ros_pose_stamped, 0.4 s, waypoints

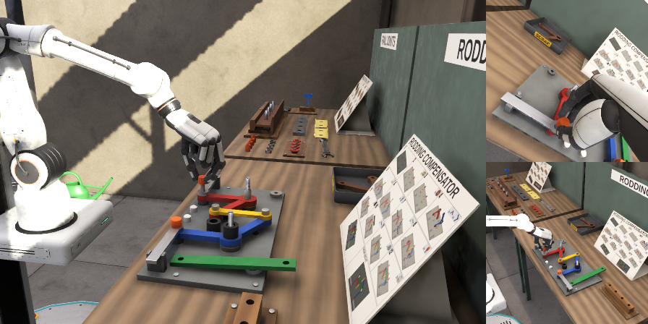R 531 43 953, 0 0 -100, 100 -4 0, 15, tips 22 49 177, 33 85 178, 8 85 178, -14 61 80, -31 59 72. Base. Camera 794 -997 1341, -13 94 -31, 99 14 2
pose: {position: {x: 0.5305, y: 0.0432, z: 0.9531}, orientation: {x: -0.722, y: -0.692, z: 0.001, w: 0.000}}
gripper: {position: 0.0150}
thumb: {thumb_x: 0.0216, thumb_y: 0.0486, thumb_z: 0.1766}
index: {index_x: 0.0335, index_y: 0.0846, index_z: 0.1778}
middle: {middle_x: 0.0081, middle_y: 0.0853, middle_z: 0.1776}
ring: {ring_x: -0.0141, ring_y: 0.0610, ring_z: 0.0798}
little: {little_x: -0.0309, little_y: 0.0591, little_z: 0.0724}
base: {forward: 0.0000, left: 0.0000, turn_left: 0.000}

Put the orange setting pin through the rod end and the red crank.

pose: {position: {x: 0.5306, y: 0.0436, z: 0.9470}, orientation: {x: -0.722, y: -0.692, z: 0.001, w: 0.001}}
gripper: {position: 0.0006}
thumb: {thumb_x: 0.0226, thumb_y: 0.0659, thumb_z: 0.1714}
index: {index_x: 0.0320, index_y: 0.0763, index_z: 0.1750}
middle: {middle_x: 0.0078, middle_y: 0.0758, middle_z: 0.1737}
ring: {ring_x: -0.0143, ring_y: 0.0614, ring_z: 0.0795}
little: {little_x: -0.0302, little_y: 0.0589, little_z: 0.0729}
